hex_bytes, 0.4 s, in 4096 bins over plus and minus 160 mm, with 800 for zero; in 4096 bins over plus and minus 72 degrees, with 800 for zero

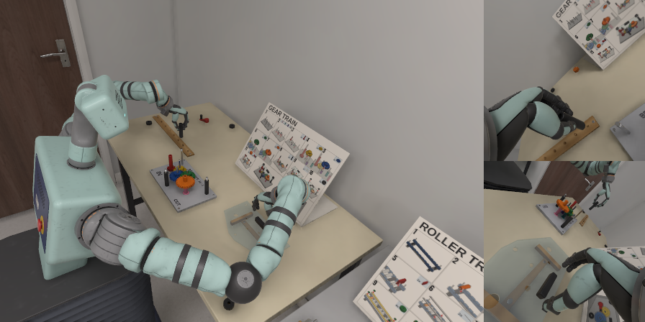R 121 740 723, 1 100 -1, -56 1 83, 64, tips 13 1 105, 18 78 105, 3 78 105. L -205 652 1105, 1 100 1, -76 1 -65, 8, tips 13 -29 104, 20 -49 105, 5 -50 105. Base. Camera 807, 4 59 81, 100 -7 0

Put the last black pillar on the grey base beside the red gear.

8007FB80280080080034B800800800800800800800800800A4597382F800800800FFF800800800800800800800800800800800800
